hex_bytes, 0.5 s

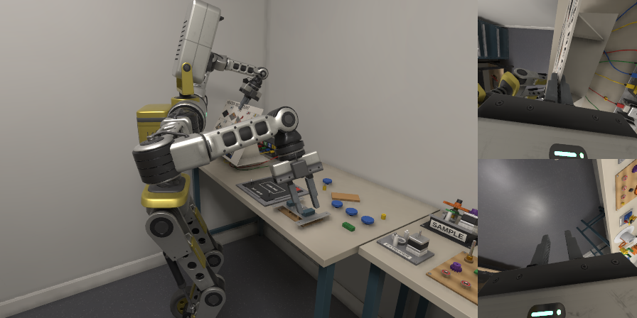R 161 332 624, 30 93 -23, 95 -27 15, 30. L 13 254 1590, -51 86 -6, 78 49 38, 3. Base. Camera 573, 0 32 95, 100 0 0

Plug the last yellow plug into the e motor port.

800800800800800800BA480188A88180D83C85BFFF800800800
